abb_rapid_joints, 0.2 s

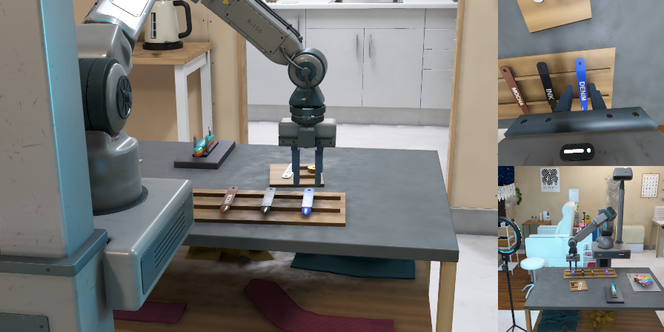R joints -2 55 -56 113 63 50 87, 415 -299 59, -1 0 -100, 4 -100 0, 31. Torso joints 566. Base. Camera -912 -427 508, 94 17 -30, 18 -98 -2
MoveAbsJ [-2.1,55.4,-56.4,113.4,63.2,49.9,87.4], vmax, fine, tool0;
g_MoveTo 31.0;
Set_torso [565.9];
Set_base [0.0,0.0,0.0];

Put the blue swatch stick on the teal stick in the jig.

MoveAbsJ [-1.7,55.5,-56.3,113.5,63.3,49.7,87.0], vmax, fine, tool0;
